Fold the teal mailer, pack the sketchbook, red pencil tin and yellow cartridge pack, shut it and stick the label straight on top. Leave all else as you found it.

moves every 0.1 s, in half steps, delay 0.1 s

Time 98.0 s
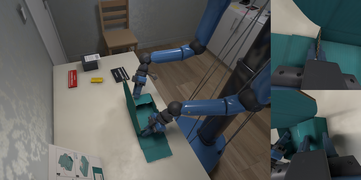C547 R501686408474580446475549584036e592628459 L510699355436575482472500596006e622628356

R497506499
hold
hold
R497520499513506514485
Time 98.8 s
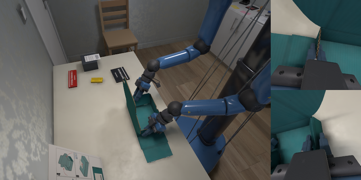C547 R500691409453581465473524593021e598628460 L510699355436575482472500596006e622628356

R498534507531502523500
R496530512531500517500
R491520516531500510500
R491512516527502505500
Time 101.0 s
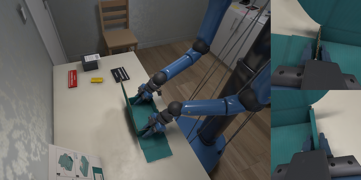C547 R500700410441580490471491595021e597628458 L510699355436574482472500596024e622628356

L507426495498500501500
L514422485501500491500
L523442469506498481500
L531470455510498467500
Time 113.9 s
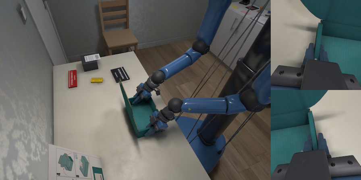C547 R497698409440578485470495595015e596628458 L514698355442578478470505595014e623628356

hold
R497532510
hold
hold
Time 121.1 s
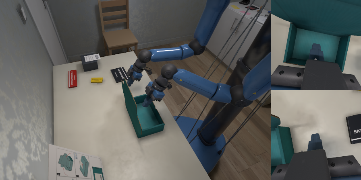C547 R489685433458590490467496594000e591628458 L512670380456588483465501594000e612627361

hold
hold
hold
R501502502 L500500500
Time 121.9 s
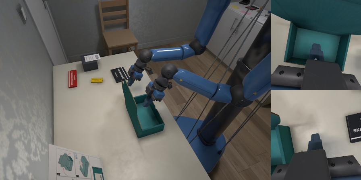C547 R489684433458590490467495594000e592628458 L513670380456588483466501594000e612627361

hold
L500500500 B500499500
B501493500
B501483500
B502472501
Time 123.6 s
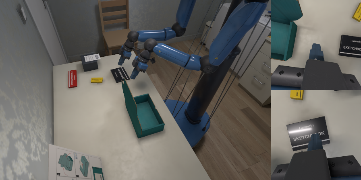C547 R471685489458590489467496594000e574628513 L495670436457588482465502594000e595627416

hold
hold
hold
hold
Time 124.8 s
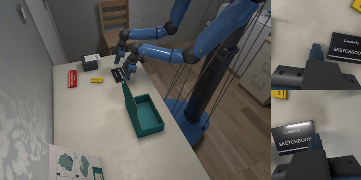C547 R463691498471595489463499593000e560626514 L483688452472595486463503593000e572619428

L494508513
hold
hold
hold
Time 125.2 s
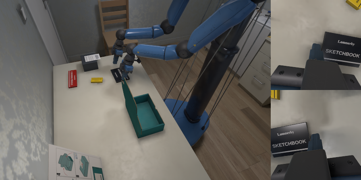C547 R461693502475596489462500593000e555624515 L480693457475596489462501593000e565615432

hold
R498524501 L497524503
R500544500 L498546505
R502542499 L499542504
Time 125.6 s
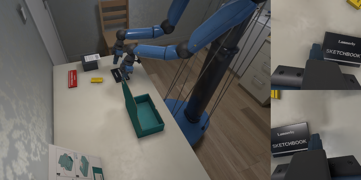C547 R461695501474596489462500593000e555624515 L480695457474596489462501593000e565615432

R503528497 L498528505
R504516492 L498516505
R503508490 L499506509
R506504487 L496504514
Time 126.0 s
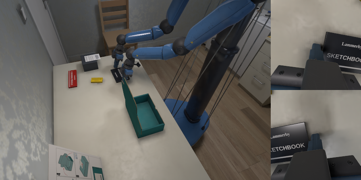C547 R462702500474596489462500593000e553624514 L479702458475596489462501593000e560612434

R507500485 L493500517
L496498512
R501498496
hold
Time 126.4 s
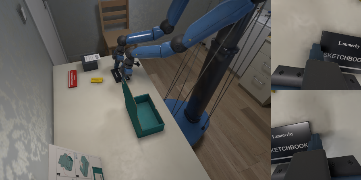C547 R463702498474596490462500593000e554624514 L479702460475596488462501593000e558609436

hold
R502476495 L499476503
R505452490 L501452497
R517446462497498499500 L514444472503498501500
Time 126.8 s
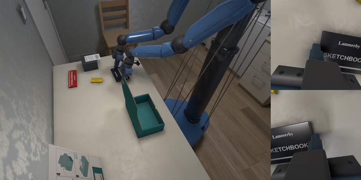C547 R463697498474596490462500593000e556625514 L479698460475596488462501592000e561612435

R532450434497496499500 L533448444503496501500
R542454413499496498500 L543452424
R547458403499496498500 L546458414502498499500
R548464401 L545464410
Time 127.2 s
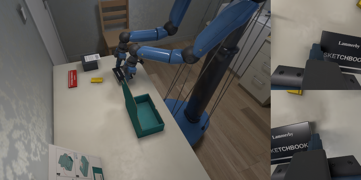C547 R470687481475596490460499592000e561626511 L487687444475596488460501591000e577622424

R548470401 L543468409
R548472401 L543470409
R548474401 L544472408
R549476398 L544474406501502502500
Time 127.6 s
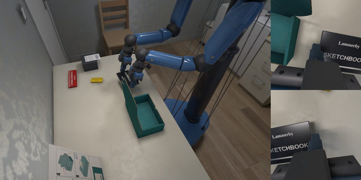C547 R479682463475596490460499592000e564626508 L496682425476596488459501591000e587626417

R549478396498500501500 L543478405
R547480397497502499500 L541480403500502500500
R546482395 L539482404500504500500
R546486395497502499500 L538486402
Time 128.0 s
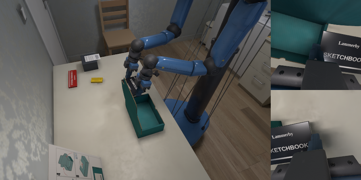C547 R489678442475596490462499592000e563625502 L505678404475596488461501592000e598628413

R544490394496504499500 L535490401500504500500
R544494394496504499500 L534494402500506500500
R541498393497504499500 L531498400501506502500
R537504392497506499500 L526508398503506501500
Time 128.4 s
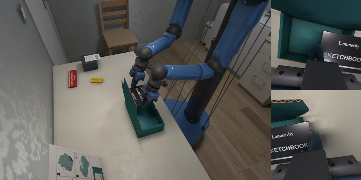C547 R499677417474596491465499594000e560621487 L513676378474596489465501594000e604628411

R531512394497506499500 L518516400502508499500
R521510427497504499500 L509512433500506500500
R510500469 L502504476
R504496492496500499500
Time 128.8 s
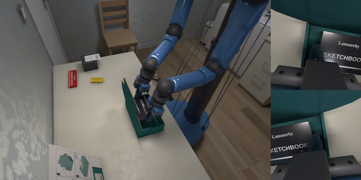C547 R503679402474596493469499595000e558616477 L516679363474596491468500595000e601628408

L501494508
hold
hold
hold
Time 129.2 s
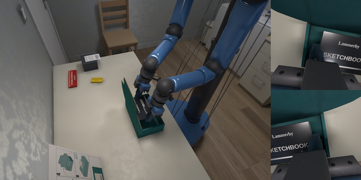C547 R503679403474596492469500595000e558615476 L516678364474596490468501595000e601628408

hold
hold
L500498506
hold
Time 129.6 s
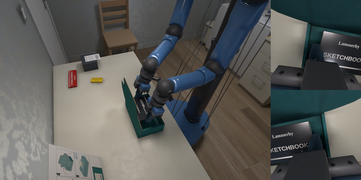C547 R503679403474596492469500595000e558615476 L516679363474596490468501595000e601628408

hold
hold
R502536495 L502536506
R505574496 L503574508
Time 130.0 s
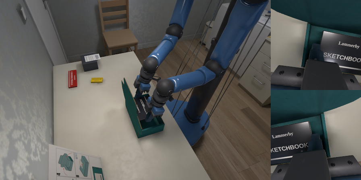C547 R503680403474596492469500595000e558615477 L516679363474596490468501595000e601628408

R506586498 L505590509
R506580498498498501500 L505582509
R503556497 L503558508
R503528497 L500530506
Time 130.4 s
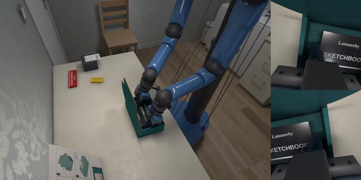C547 R504699403474596492468499595000e556613473 L517698364474596490468501595000e601628409

R502510495 L500514506
R501504496 L501506504
R497498503 L503500497
R495494510 L505496490
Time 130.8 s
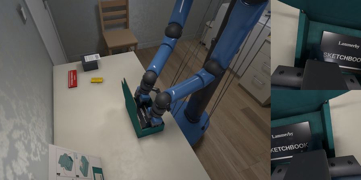C547 R504701403474596492468500595000e555612471 L517701364474596490468501595000e600628408

R498498511 L505496490
L502498495
hold
hold
hold
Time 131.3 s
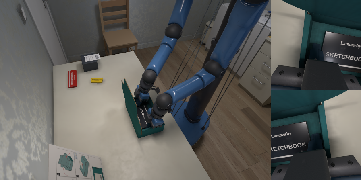C547 R503701405474596491468500595000e556613474 L518701362474596491468500595000e600628408

hold
R500498500 L503498501
hold
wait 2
R500460500 L500462500
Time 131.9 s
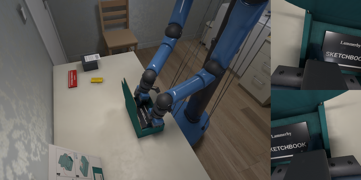C547 R503701405474596491468500595000e556613474 L518700362474596491468500595000e601628408

R500422500 L500424500
R503410501 L500410500
R499416509500498500513 L502414499
R481440536502488506500 L502442495498498505500
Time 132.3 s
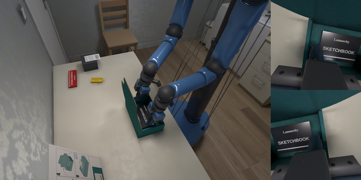C547 R503685405474596491468500595000e559616478 L518685362474596491468500595000e602628409

R464466567505476513527 L504472488497494510500
R455482583503476516500 L505488483497494510500
R452488589500480513540 L507492483496494508500
R453492590502484512500 L507492483496494508500
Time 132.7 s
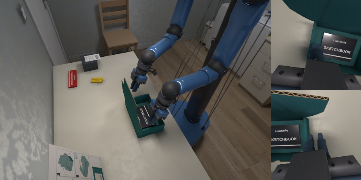C547 R496678420467594488454496589020e562622489 L519679359468594488465500594000e604628410

R452492589502486512526 L509494482496496508500
R454494586501488510500 L508496480496496508500
R454494586500490511514 L507494478497494510500
R454494586500490511500 L507494478497494510500
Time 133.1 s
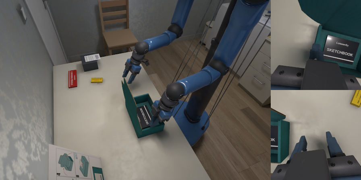C547 R485676439461591484445491583060e566626502 L521677355463592484461500592000e607628411

R452494587502490512513 L509496482496496508500
R452494587502490512500 L507496483496496508500
R454492586500490511504 L507494483496494508500
R454492586500490511500 L508494480496494508500
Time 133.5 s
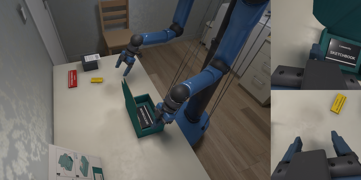C547 R475675458455587481439486578084e569627509 L522676351458589481458500591000e609628413

R452492587500490513500 L508494480496494508500
R454492586502492512500 L509494482494494508500
R454492586502492512500 L509494482495494510500
R454490586501490515500 L507494485495494510500
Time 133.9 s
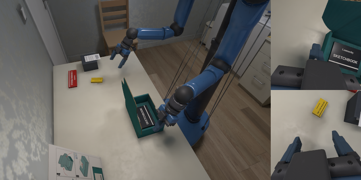C547 R464673478450583477435481574084e571628513 L524675347454585476454500589000e610628414

R454490586501490515500 L507494485495494510500
R452488587501492515500 L509492484495494510500
R456488581500492513500 L507492485495494510500
R475492549501494508500 L505496490
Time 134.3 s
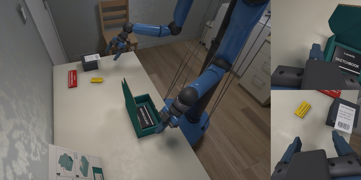C547 R454671497443578473432474569084e568627516 L526674343448580471450499586000e613628417

R493498515
hold
hold
hold
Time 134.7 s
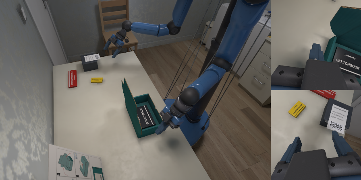C547 R452670501442576472432472567084e566627517 L526673342447579470449499586000e613628418

hold
B500499503
B498495511
B497488522
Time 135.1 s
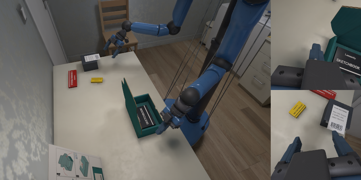C547 R451670499442576472431472566084e566627517 L528674342448579469448499585000e614628418

B495482533
B494476543
B493471552
B492466560
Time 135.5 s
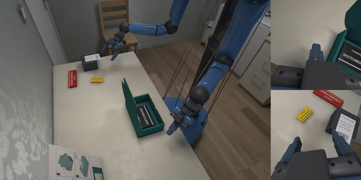C547 R449670490445576466424472559084e562627520 L542674342451579464439499579000e618628425

B492463567
B492461572
B491459575
B491458576
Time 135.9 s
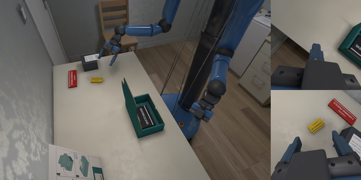C547 R447670472454576455413472542084e551627525 L569673347460579454424499565000e626628444

B491458576
B492460574
B492462570
B492465563
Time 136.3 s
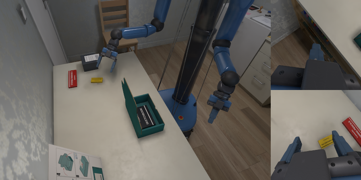C547 R449670453465576445406472521084e539627527 L597673359471579446411499545000e630628466

B492469556
B494474548
B495479539
B496485528
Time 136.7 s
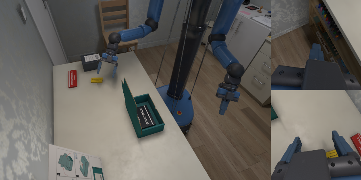C547 R453670439475576440404472505084e529627527 L614673371481579442405499530000e629628483

B497492516
hold
hold
hold
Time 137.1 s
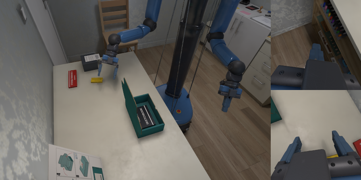C547 R455670436477576439404472501084e526627527 L618673374483579441404499526000e629628488

L500500500
hold
hold
hold
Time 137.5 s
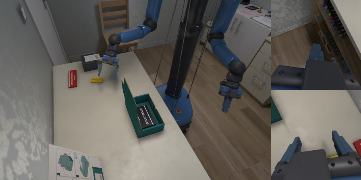C547 R455670436477576440404472501084e526627527 L619673374483579441404499526000e629628488

hold
hold
hold
hold
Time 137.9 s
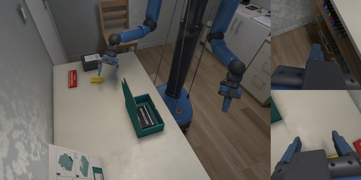C547 R455670436477576440404472501084e526627527 L619674374483579441404499526000e629628488

Re500506500 Le500506500
L500498500
R500498500e500514500 Le500516500
Re499520498 L500498500e500520500
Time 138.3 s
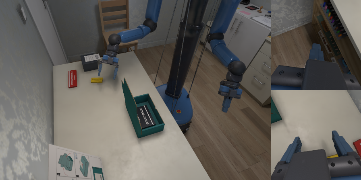C547 R455670436477576439404472501084e526628527 L618673374483579441404499526000e629629488

Re499524498 Le499524498
Re497524499 L500498500e499524498
R500498500e497526499 Le501528496
Re497528497 Le501530496
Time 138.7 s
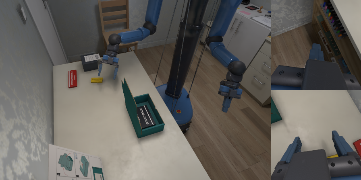C547 R455670436477576439404472501084e526633527 L618673374483579442404499526000e629634488

Re497532497 Le500532494
Re496534495 Le500536494
Re494536496 Le499538492
Re494538494 Le500540489
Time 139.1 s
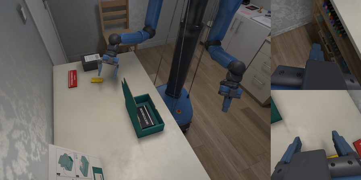C547 R455670436477576440404472501084e525640526 L618673374483579441404499526000e629641487

Re493538492 Le500542489
Re491538493 L500498500e500542487
Re491538493 Le499542485
Re490538491 Le501542485
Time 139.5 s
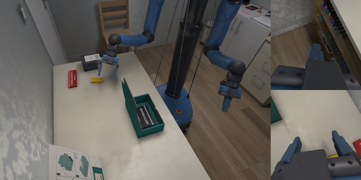C547 R455670436477576440404472501084e524648525 L618673374483579441404499526000e629650485

Re490538489 Le500542483
Re488538489 Le500542481
Re487536488 Le500542481
Re487536488 Le499540479
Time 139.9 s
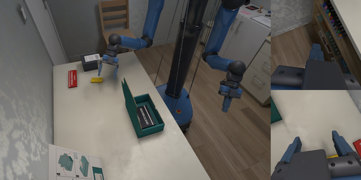C547 R455670436477576440404472501084e521657522 L619673374483579441404499526000e629659481

Re487534488 Le501540478
Re487534488 Le500540477
Re485534486 Le500538475
Re485534486 Le500538475
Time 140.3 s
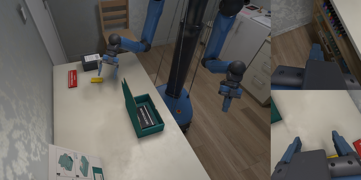C547 R455670436477576439404472501084e518665520 L619673374483579441404499526000e629668477

Re484534484 Le501538472
Re484532484 L500502500e500538470
Re484532484 Le500536470
R500500500e484530484 Le500534470
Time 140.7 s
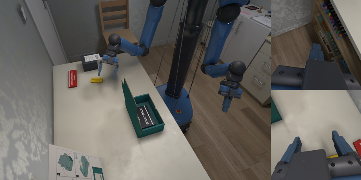C547 R455670436477576439404472501084e514674515 L618673374483579441404499526000e629679469

Re487524486 Le499528473
Re488520489 Le500522477
Re490516491 Le500518483
Re493512492 Le499514485
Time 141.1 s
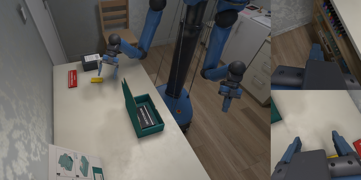C547 R455670436477576439404472501084e512678513 L618673374483579441404499526000e629683465

hold
R500502500e497508497 L500502500e499508492
Re497508497 Le499508492
hold
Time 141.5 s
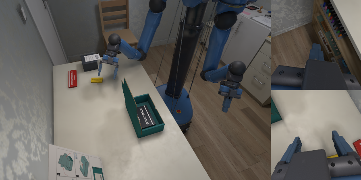C547 R455670436477576439404472501084e510680512 L618674374483579442404499526000e629686462

hold
hold
R462516513506496492500
R424530526511490483500
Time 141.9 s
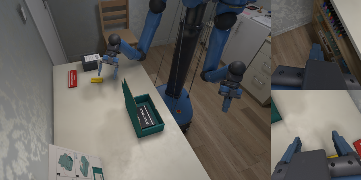C547 R454670436478577440404473500084e510680512 L619673374483579442404499526000e629686462

R407534532512488481500
R407534532514490480500
R411532531515490482500
R413530530512490487500
